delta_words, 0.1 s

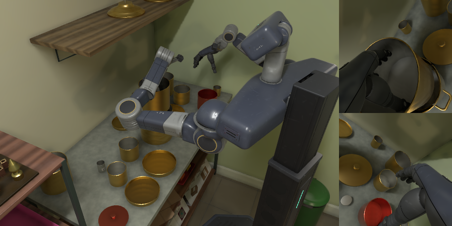R 177 685 1357, 0 100 0, -83 0 56, 96, tips 15 -12 123, 21 106 124, 4 106 125, -13 107 122, -28 104 102. L -70 707 1149, 6 99 -12, 60 -13 -79, 96, tips 17 0 126, 24 -126 114, 4 -126 120, -14 -122 115, -27 -87 109. Base. Camera 970, -1 58 81, 100 1 0

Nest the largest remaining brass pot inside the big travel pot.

R right 0t500500500 L up 1 near 1 tipaway 0t503532487i503492494m500491495r495489493
